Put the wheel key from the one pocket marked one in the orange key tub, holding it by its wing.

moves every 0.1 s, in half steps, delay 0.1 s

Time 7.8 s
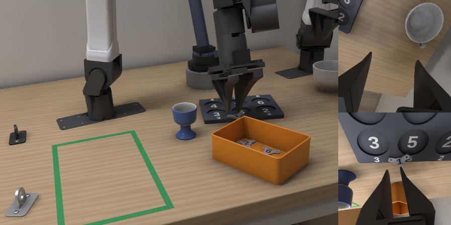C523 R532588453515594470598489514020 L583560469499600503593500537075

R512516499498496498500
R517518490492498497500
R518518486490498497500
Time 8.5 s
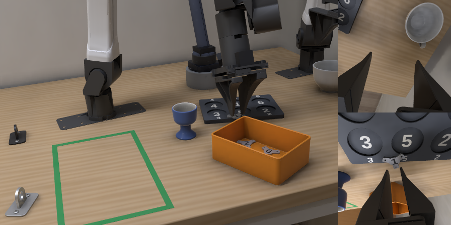C523 R535589452517593468598487514020 L583560469499600503593500537075

hold
R504516496496500502500
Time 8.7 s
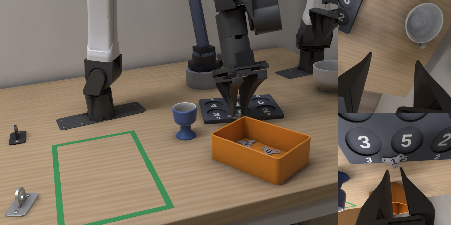C523 R535589451517593467598487514020 L583560469499600503593500537075

R508520499498504500500
R508524499
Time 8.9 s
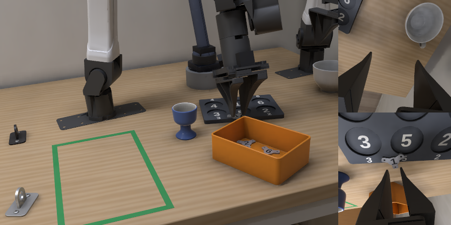C523 R535589451517593467598487514020 L583560469499600503593500537075

R506524499498506502500
R506524499
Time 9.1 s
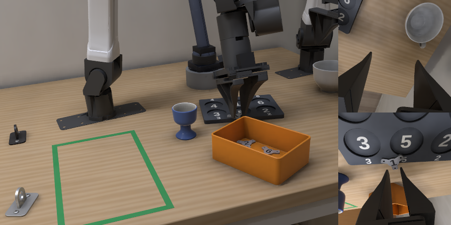C523 R535590451517593467598487514020 L583560469499600503593500537075

hold
hold
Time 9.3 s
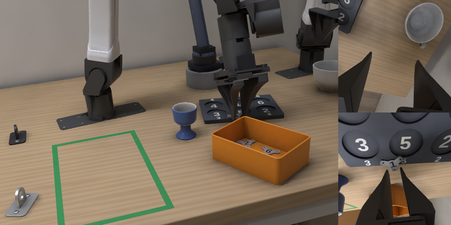C523 R535591451516593467598488513020 L583560469499600503593500537075

R504516498
hold
hold
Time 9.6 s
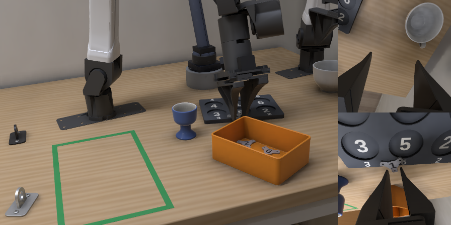C523 R535591451516593468598488512020 L583560469499600503593500537075

R502514500498502502480
hold
hold
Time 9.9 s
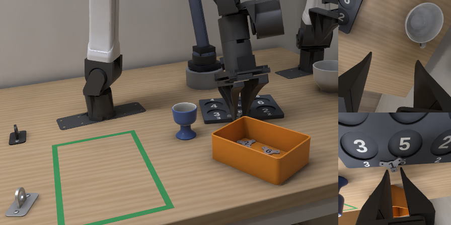C523 R535591451516593467598487512011 L583560469499600503593500537075

hold
R502504498
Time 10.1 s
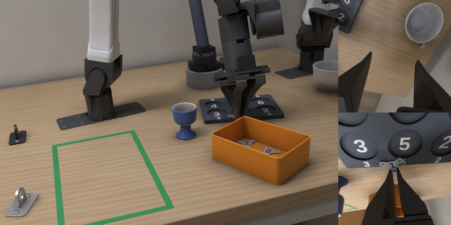C523 R535591451516593467598487512009 L583560469499600503593500537075

R504484498498502504500
R502458498
R492430499497500506500
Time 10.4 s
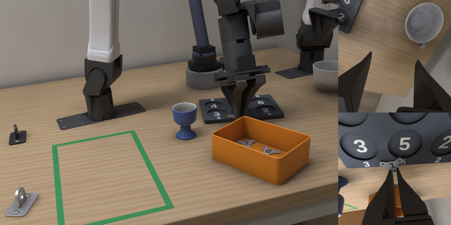C523 R535591451516593468599488512009 L583560469499600503593500537075

R491402491498496504500
R491380475498488500500
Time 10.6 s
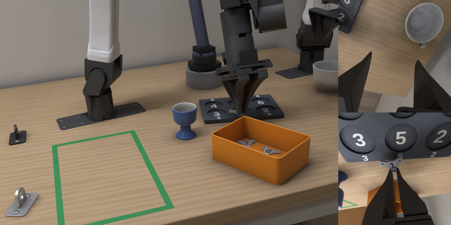C523 R537587451515593468599488512009 L583560469499600503593500537075

R500382442496480496500
R516408403493472489500
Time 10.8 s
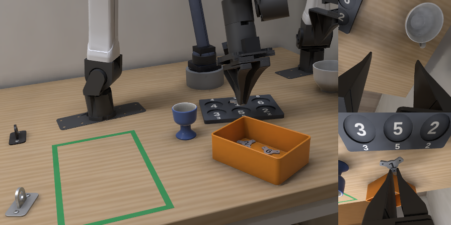C523 R537580449516593467598488514009 L583560469499600503593500537075

R520444369489468491500
R514476353488462497500
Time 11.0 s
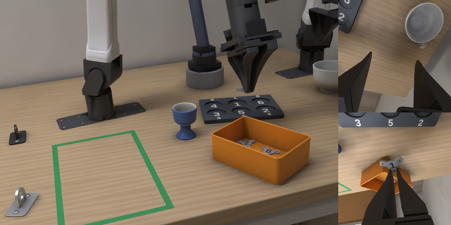C523 R539572441521591465597484517009 L583560469499600503593500537075

R519496347486458498500
R527508346486454498500
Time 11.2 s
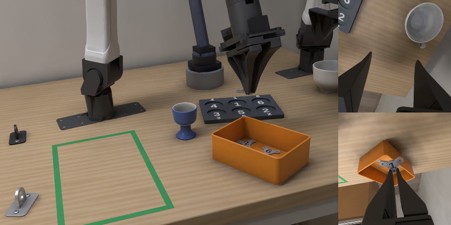C523 R537570431522591464596485522009 L583560469499600503593500537075

R525514362486454498500
R523516384488458497500
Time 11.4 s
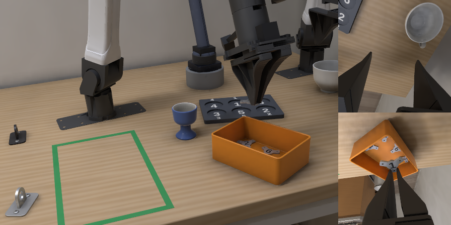C523 R538572419523590463595487529009 L583560469499600503593500537075

R520516412490464497500
R517516437494472497500
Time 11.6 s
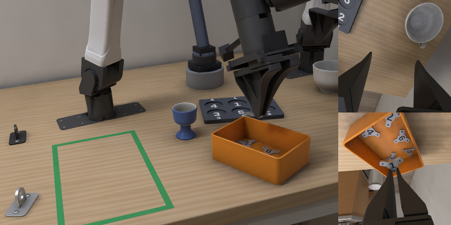C523 R537573411525589463592489537009 L583560469499600503593500537075

R516512460
R519506474498486496500
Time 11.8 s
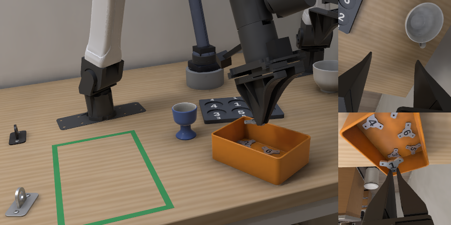C523 R537575407526589464590490542009 L583560469499600503593500537075

hold
hold
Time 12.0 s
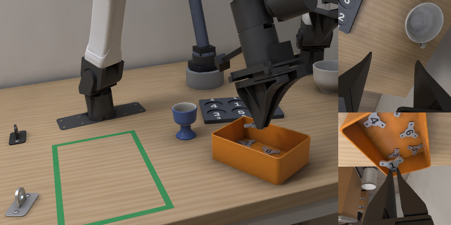C523 R537576406527590464589491544009 L583560469499600503593500537075

R518498484
R513512487500496496500
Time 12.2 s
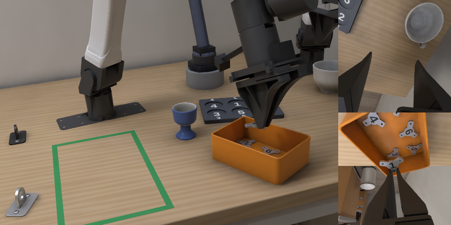C523 R537575406527589465589491545009 L583560469499600503593500537075

R509534491504496496500
R507556493
R503578494506498497500
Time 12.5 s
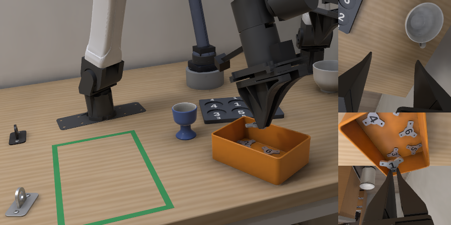C523 R538575406528589465589490545009 L583560469499600503593500537075

R498594500508498499500
R498596502508498501500
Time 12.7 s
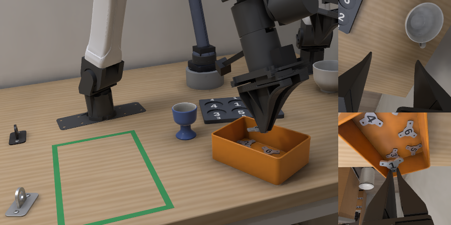C523 R538578406529589465588490545009 L583560469499600503593500537075

R502584500
R504570498504496498500
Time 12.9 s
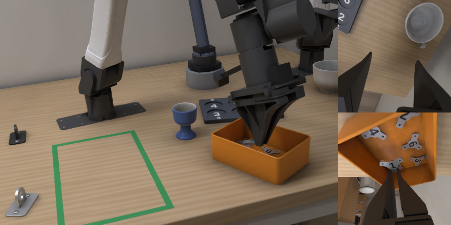C523 R537585407527591467589490545009 L583560469499600503593500537075

R502556498
R502546500504498498500
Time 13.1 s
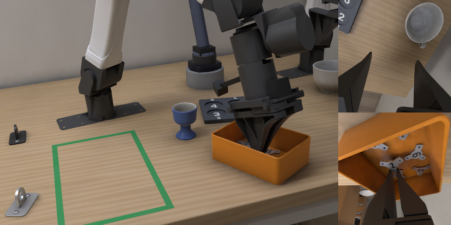C523 R536590407526591468589490545009 L583560469499600503593500537075

R498538500
R498532500504498500500
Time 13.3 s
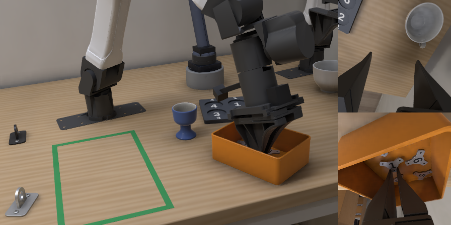C523 R536592407526591468589490545009 L583560469499600503593500537075

hold
hold
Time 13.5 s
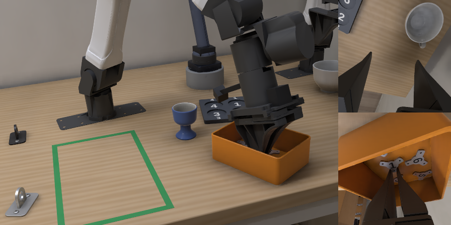C523 R537592407527591468589490545009 L583560469499600503593500537075

R496532502504498500510
hold
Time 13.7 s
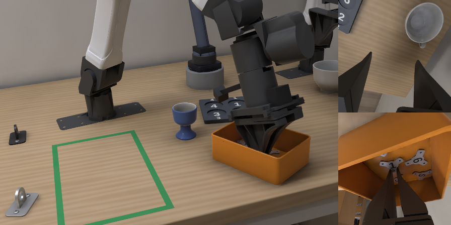C523 R537592407527591468589490545009 L583560469499600503593500537075

hold
hold
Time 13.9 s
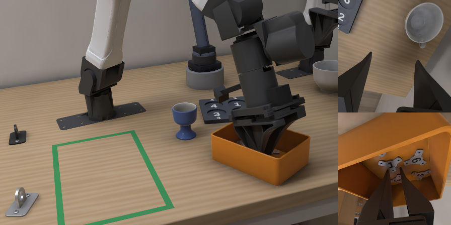C523 R537592407527591468588489546019 L583560469499600503593500537075

R494528503
R498502502
R500470500504496502500
R493436505506496503500
R487400509508496505513
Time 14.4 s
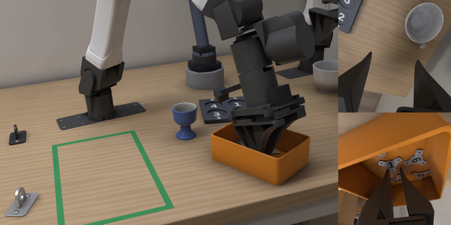C523 R537591407527591468588490546019 L583560469499600503593500537075

R483366512
R478344516506496503522
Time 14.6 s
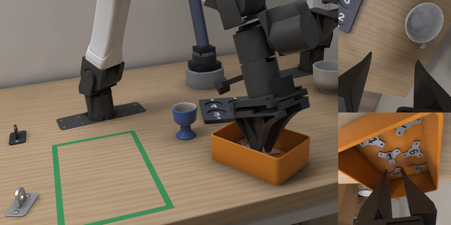C523 R537586406526591469588490546031 L583560469499600503593500537075

R483346512502496498500
R489368509500498496500
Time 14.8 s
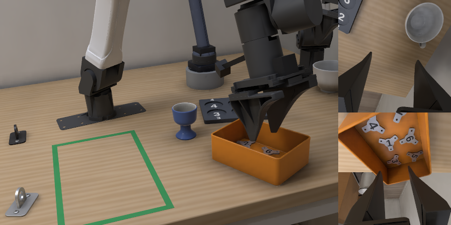C523 R537576406526591469588490546045 L583560469499600503593500537075

R487412511500498496500
R482454514
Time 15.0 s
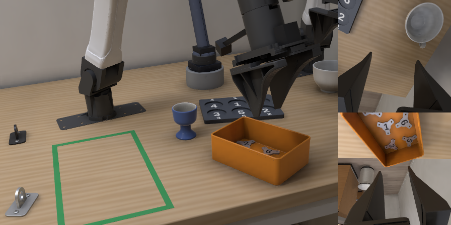C523 R539566405529590467588489546045 L583560469499600503593500537075

hold
hold
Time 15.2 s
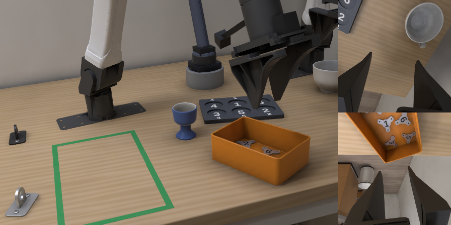C523 R538564406528590467588489546045 L583560469499600503593500537075

hold
hold
